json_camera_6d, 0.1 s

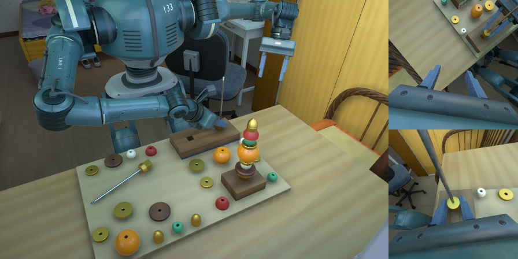R 84 -28 909, 64 19 74, 60 48 -64, 29. L 266 -187 940, -17 95 26, -91 -25 32, 60. Base. Camera 1404, 0 -79 -62
{"right": {"position": [0.084, -0.028, 0.909], "rotation": [0.483, -0.854, -0.194, 0.596, 0.483, -0.642], "gripper": 0.029}, "left": {"position": [0.266, -0.187, 0.940], "rotation": [-0.368, 0.181, -0.912, -0.914, -0.249, 0.319], "gripper": 0.060}, "base": [0.000, 0.000, 0.000]}

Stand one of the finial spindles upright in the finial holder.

{"right": {"position": [0.084, -0.024, 0.912], "rotation": [0.484, -0.853, -0.198, 0.593, 0.486, -0.642], "gripper": 0.019}, "left": {"position": [0.266, -0.187, 0.940], "rotation": [-0.368, 0.181, -0.912, -0.914, -0.249, 0.319], "gripper": 0.060}, "base": [0.000, 0.000, 0.000]}
